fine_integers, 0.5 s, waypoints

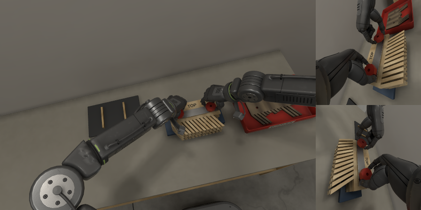R 557 -64 120, -1 -2 -100, 59 81 -2, 18, tips 15 19 104, 14 61 105, 5 37 54, -8 34 49, -18 34 44. L 555 57 121, -1 2 -100, -71 71 2, 18, tips 13 -18 104, 12 -61 105, 5 -37 56, -8 -34 50, -18 -33 45. Base. Camera 268 114 814, 44 2 -90, -19 -97 -11
55662,-6410,12018,9675,29874,-328,1760,1517,1889,10417,1392,6129,10505,545,3688,5407,-817,3404,4885,-1788,3356,4378,55477,5697,12114,11964,-28995,-317,1797,1298,-1829,10414,1234,-6113,10509,530,-3659,5584,-807,-3368,5040,-1755,-3311,4536,0,0,0

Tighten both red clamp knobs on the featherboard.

55554,-6372,12052,23506,20873,0,260,1471,3209,10100,1498,4461,10138,544,3787,5262,-820,3485,4807,-1768,3433,4295,55634,5772,12072,-4742,-31041,-3,365,1100,-2694,10243,1346,-5155,10347,531,-3759,5319,-802,-3463,4777,-1755,-3411,4336,6,0,-1
